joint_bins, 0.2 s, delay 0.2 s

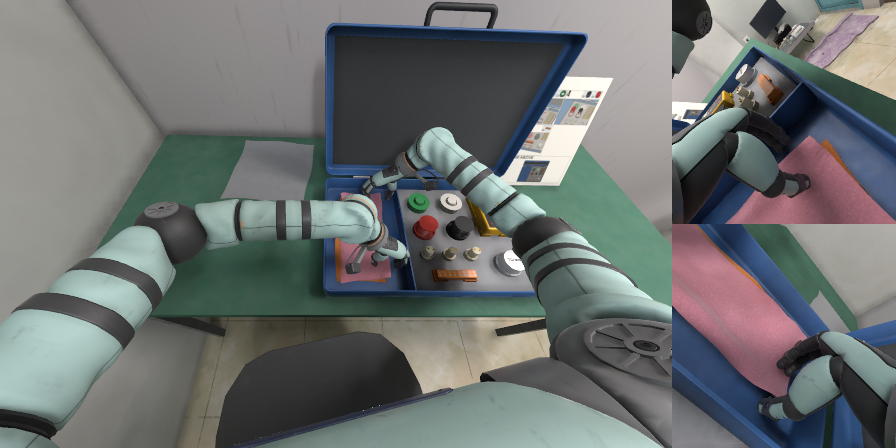R joints 45 49 -29 80 114 -86 -33, 537 -239 807, 0 0 -100, 20 98 0, 40, tips 13 13 105, 18 66 105, 3 66 105. L joints 80 9 -81 86 90 -54 4, 331 -197 807, 0 0 -100, 21 98 0, 40, tips 13 -13 104, 17 -65 105, 4 -65 105. Torso joints 216. Base. Head -12 49. Camera 150 -18 1324, 52 -13 -85, -20 -98 3

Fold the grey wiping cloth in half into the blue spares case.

129 130 129 131 130 127 131 128 128 128 128 128 128 128 128 128 128 131 129 129 131 130 126 132 125 128 128 128 128 128 128 128 128 128 128 128 128 128 128 128
